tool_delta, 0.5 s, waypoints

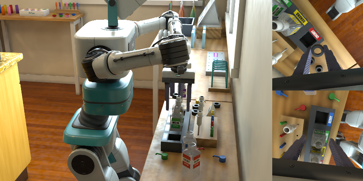R 162 663 1407, 0 100 0, -99 0 17, 73. L 177 693 1613, 0 100 0, -73 0 69, 37. Base. Camera 815, -1 38 92, 100 2 0

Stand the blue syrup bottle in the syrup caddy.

R664446495500501466500 L586422410500500483492
